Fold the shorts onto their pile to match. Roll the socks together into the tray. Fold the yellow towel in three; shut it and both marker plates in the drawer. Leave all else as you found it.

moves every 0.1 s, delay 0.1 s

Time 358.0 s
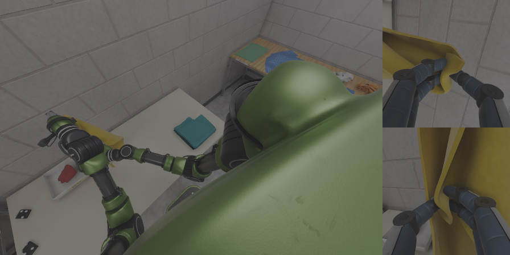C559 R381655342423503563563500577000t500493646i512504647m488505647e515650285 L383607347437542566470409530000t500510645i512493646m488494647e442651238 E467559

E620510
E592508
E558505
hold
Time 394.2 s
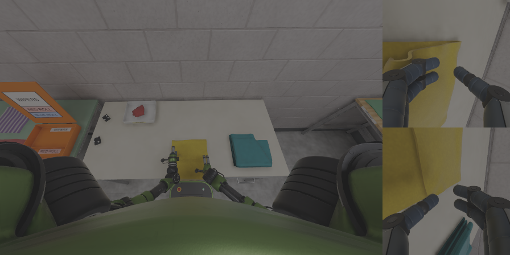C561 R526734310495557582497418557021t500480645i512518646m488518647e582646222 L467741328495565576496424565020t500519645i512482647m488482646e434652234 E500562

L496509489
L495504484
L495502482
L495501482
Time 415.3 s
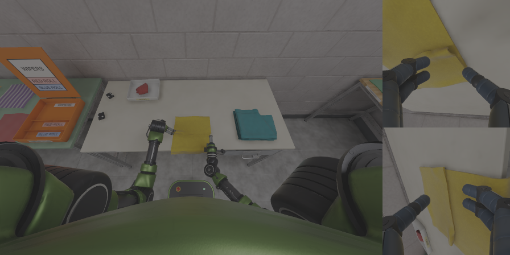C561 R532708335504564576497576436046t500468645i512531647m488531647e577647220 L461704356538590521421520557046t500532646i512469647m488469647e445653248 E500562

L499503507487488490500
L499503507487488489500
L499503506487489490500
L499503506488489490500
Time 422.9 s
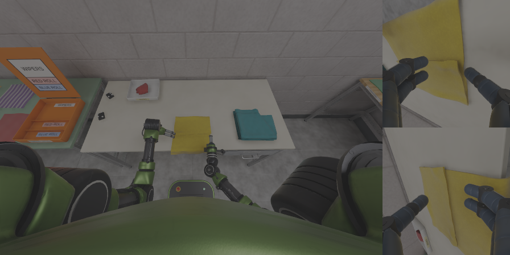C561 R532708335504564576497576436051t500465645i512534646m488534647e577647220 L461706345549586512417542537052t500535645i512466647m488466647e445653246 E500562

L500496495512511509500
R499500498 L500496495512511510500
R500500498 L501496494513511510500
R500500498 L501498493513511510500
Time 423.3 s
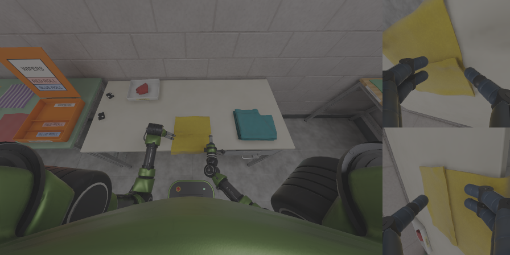C561 R532708334504564576497576436051t500465645i512534646m488534647e577647220 L461705344540590519419525554052t500535645i512466647m488466647e444653238 E500562

R499499497 L500498493514512510500
L500498493514512511500
R499499497 L500498492514512511500
L501499492514512511500
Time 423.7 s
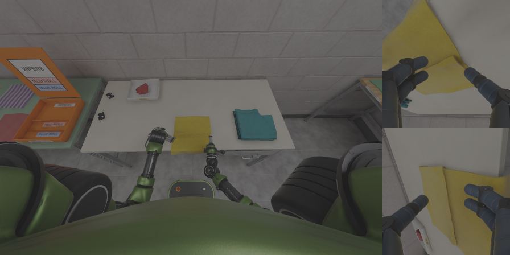C561 R532708334504564576497576436051t500465645i512534646m488534647e578647220 L461704342531591528426504568052t500535645i512466647m488466647e442652229 E500562

R499500497 L500499492514512511500
L500499491514512511500
R499500497 L500500491514513511500
R499499497 L501500491514512511500
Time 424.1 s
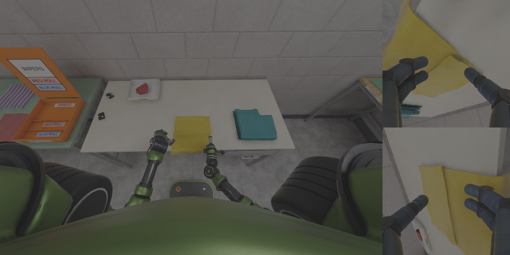C561 R531708333504564576497576436051t500465645i512534646m488534647e578647220 L461704340524589539439482577052t500535645i512466647m488466647e439650220 E500562

R499499496501500500500 L501500491514511512500
R499500496 L502501490513509513500
R499501495502500500500 L502502489513508514500
R498500494 L503503488513507514500
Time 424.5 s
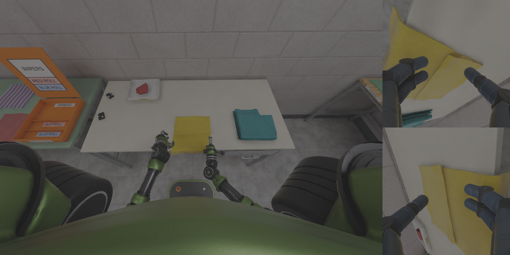C561 R531708332504563577497577437051t500465645i512534646m488534647e580646221 L461704337515585551453461579052t500535645i512466647m488466647e434647214 E500562

R498500493502500500500 L503503486513507514500
R498501492502500500500 L504503486512507514500
R497501491 L504504485512507514500
R497501490502500500500 L504504485512507513500
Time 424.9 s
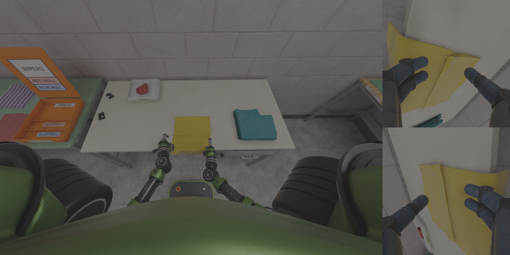C561 R530708329503562579497579438051t500465645i512534646m488534647e582646222 L462705332505578562468442575052t500535645i512466647m488466647e426645212 E500562

R497501489 L503505484511507513500
R497502488502500500500 L503506484511506513500
R497501488 L503507484511506512500
R497502488502500499500 L504507483511506511500
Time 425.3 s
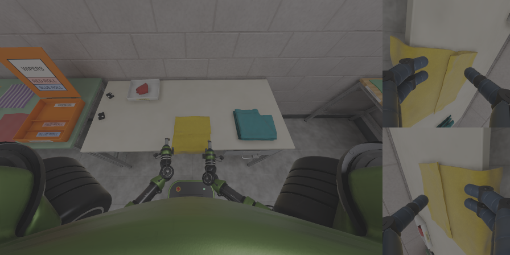C561 R529708325503560580497580440051t500465645i512534646m488534647e585646225 L464707326499569572485428568052t500535645i512466647m488466647e419643214 E500562

R497503488502500499500 L503508482510505510500
R497506486503500500500 L503510481509504508500
R497513483504499500500 L503517479509502505500
R496522479506499500500 L503523477509502502500
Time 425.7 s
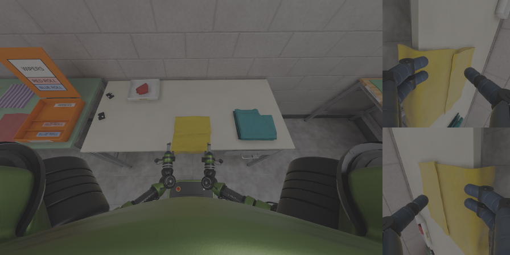C561 R528711320503557582497582443051t500465645i512534646m488534647e588646229 L465711320496559580496420559052t500535645i512466647m488466647e412643220 E500562

R496530475507499500500 L503530474509501501500
R496533475506499500500 L502532474508501501500
R498523482504499500500 L501523482506501500500
L500511491503500500500
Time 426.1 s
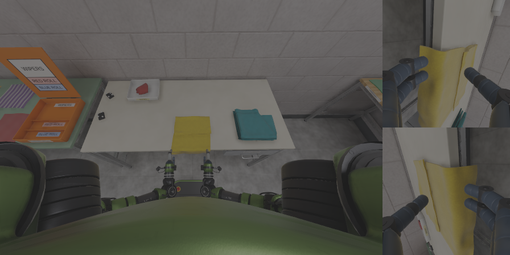C561 R527721312502550586498587450052t500465645i512534646m488534647e586648240 L466721311497550586498414550052t500535645i512466647m488466647e411646235 E500562

R500503497
hold
hold
hold
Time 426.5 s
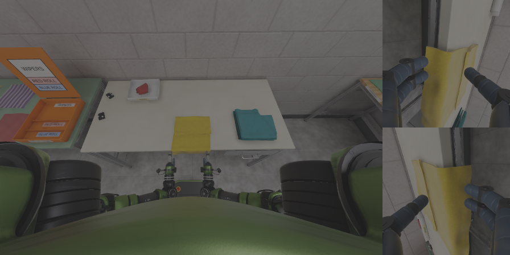C561 R527721312502550587498587450052t500465645i512534646m488534647e585648241 L465721311497550587497413550052t500535645i512466647m488466647e411646237 E500562

hold
R500500501
L500500501
hold
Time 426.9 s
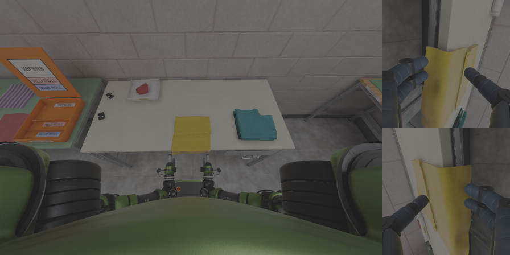C561 R527722312502550586498587450052t500465645i512534646m488534647e585648241 L466721311497550587497413550052t500535645i512466647m488466647e411646236 E500562

R500499500
hold
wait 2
R501501500t500491500i500508500m500509500 Lt500506500i500494500m500494500
R501503500t500483500i500517500m500517500 L501502500
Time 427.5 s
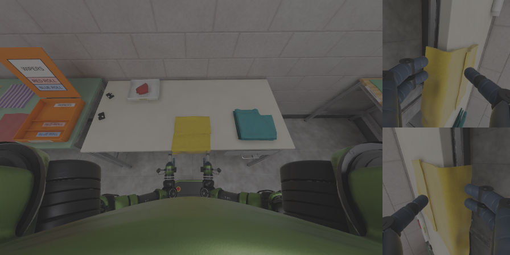C561 R527721312502550586498587450055t500463645i512535647m488536647e585648241 L466721311497550587497413550054t500536646i512465647m488465647e411646236 E500562

R501506501500499499500t500477500i500524500m500524500 L501504501500501500500
R501506501i500518500 L501505501
R501506502 L500505501500501501500
R501506501500499500500 L500505501500501501500
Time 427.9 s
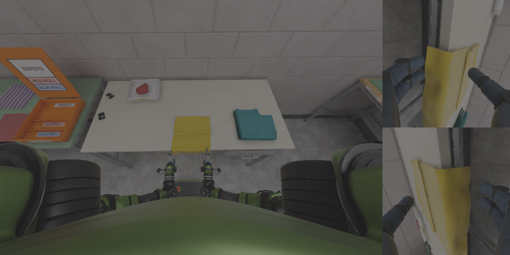C561 R527724312502550587500587450100t500441646i512558647m488558647e584649240 L466723311498550587498413550063t500541645i512461647m488461647e413647236 E500562

R501507502 L500505502
R502507502500499500500t500499500 L500505502499502500500
R502506502500499500500 L501505502
R501506502 L501504501
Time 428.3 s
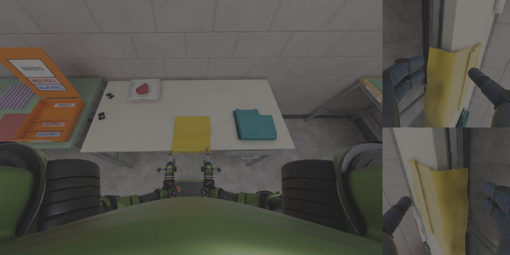C561 R528726313501550587500587450102t500440645i512559647m488559647e582649239 L466725312499551586499414551063t500541645i512461647m488461647e414647234 E500562

R501506502500499500500 L501504501
R501506502 L500504501
R501506502 L500505502
R500506502 L501504502
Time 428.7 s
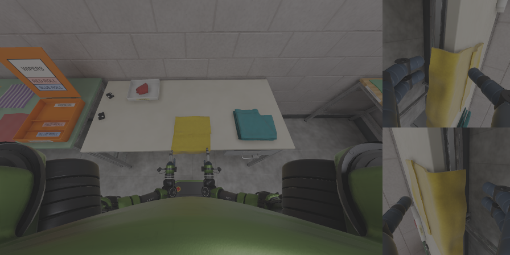C561 R528728314500550587501587450102t500440645i512559647m488559647e581650239 L466727313499551586499414551063t500541645i512461647m488461647e415648234 E500562

R500506502 L501504501
R501506502 L500504501
R501506502 L500505501
R501506503 L500504501
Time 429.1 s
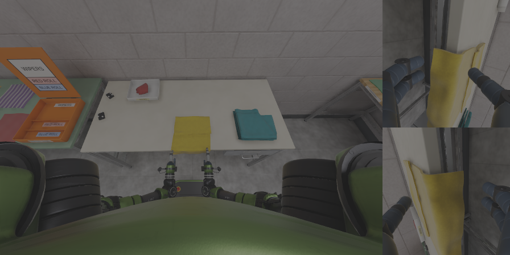C561 R528731315500550587501587450102t500440645i512559647m488559647e578650239 L466728313499551586499414551063t500541645i512461647m488461647e417648234 E500562

R500506503 L501504501
R501506503 L501504501
R501506502 L501504502
R501506503 L500504502
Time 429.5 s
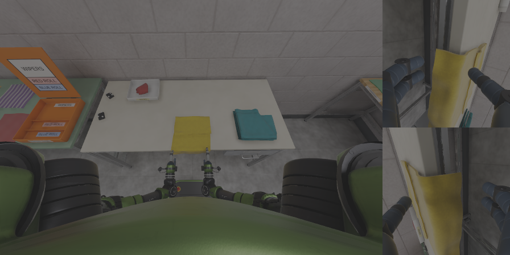C561 R529733316500550587500587450102t500440645i512559647m488559647e576651239 L467730314499551586499414551063t500541645i512461647m488461647e419649235 E500562

R500505503 L500504502
R500505504 L500504502
R501505504 L500503502
R501504505 L500503502
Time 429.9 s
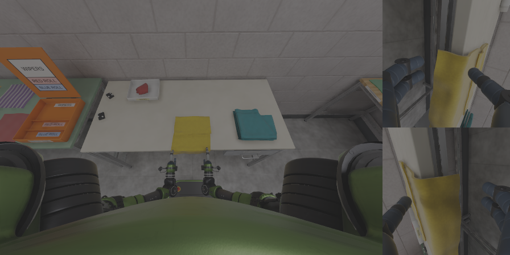C561 R529735318500550587500587450102t500440645i512559647m488559647e573651239 L466731315499551586499414551063t500541645i512461647m488461647e421649234 E500562

R500503505 L501502503
R500502506 L501501504
R500501506 L501501505500501500500
R500500507 L500500505
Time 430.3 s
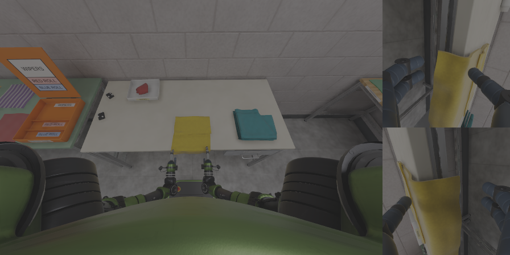C561 R529736320500550587500587450102t500440645i512559647m488559647e571652239 L467732316499551586500414551063t500541645i512461647m488461647e423650234 E500562

R500500506 L500500505
R500500506 L500500505
R500500506 L500500506
R500500507 L500500506
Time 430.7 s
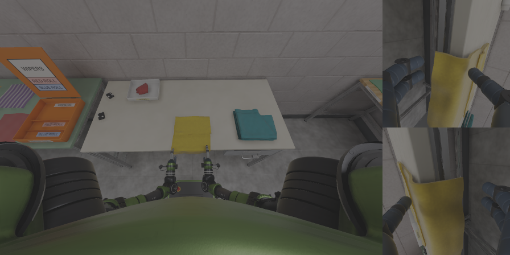C561 R529736322500550587500587450102t500440645i512559647m488559647e569652239 L467732318500551586500414551063t500541645i512461647m488461647e424650233 E500562

R500500507 L500500506
R500499507 L500500505
R500499507 L500500505
R500500506 L500500505
